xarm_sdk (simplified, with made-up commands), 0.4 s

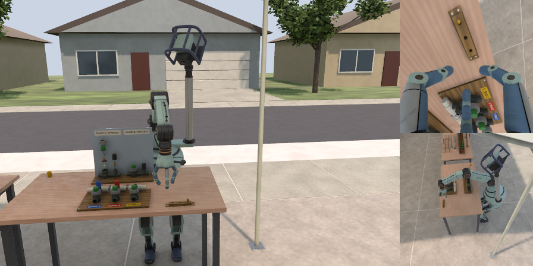R 613 52 105, 0 -1 -100, 60 -80 1, 57, tips 0 -36 146, 31 18 146, -32 19 146. Base. Camera 2027 85 685, -97 9 -23, 10 100 -1
arm.set_servo_cartesian([613.3, 52.2, 105.4, 179.6, 0.5, 37.0])
arm.set_gripper_position(341)
arm.move_thumb(0.0, -36.3, 146.1)
arm.move_index(31.5, 18.4, 146.5)
arm.move_middle(-31.7, 18.7, 146.5)
base.move(0.0, 0.0, 0.0)

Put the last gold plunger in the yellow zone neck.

arm.set_servo_cartesian([636.8, 138.5, 72.4, 179.9, 0.1, 76.8])
arm.set_gripper_position(340)
arm.move_index(31.5, 18.5, 146.4)
arm.move_middle(-31.7, 18.9, 146.5)
base.move(-0.1, 0.1, 0.0)
